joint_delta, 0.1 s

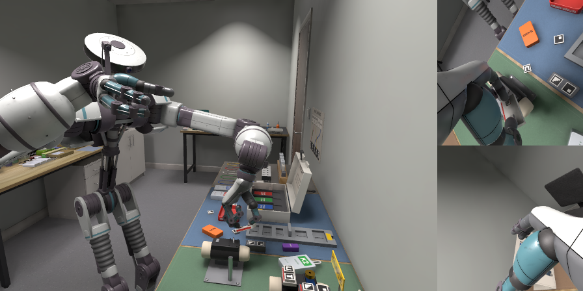R joints 73 65 -28 136 -150 85 -33, 669 -310 594, 87 46 -18, 44 -89 -13, 119, tips 21 -14 152, 30 130 154, 6 130 155. L joints 93 31 -82 92 93 -84 -113, 703 25 147, 46 -13 -88, 88 21 43, 22, tips 24 -29 134, 25 -86 135, 9 -56 78. Torso joints 522. Base. Camera 1140 -712 626, -58 78 -22, 80 60 0

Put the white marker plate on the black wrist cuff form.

L515475481496503444447485t500495498i501507497m500500501 B500500500
